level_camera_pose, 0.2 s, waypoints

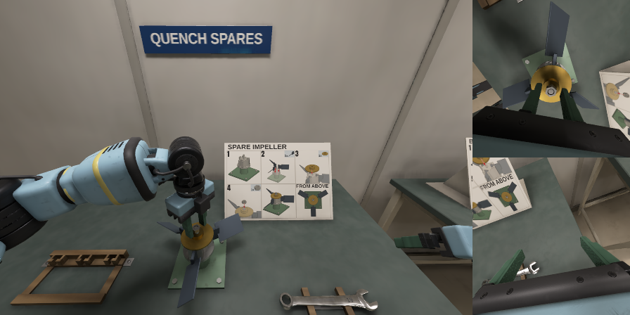R 421 336 241, 7 82 57, 99 0 -12, 110. L -107 369 321, 0 100 0, 57 0 82, 37. Base. Head 7 27. Camera 520, 0 45 89, 100 0 0
R605584310507582557599500488110 L473592330500600500557500582037 B500500500 E500500

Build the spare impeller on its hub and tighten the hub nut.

L473592330500600501557500582003
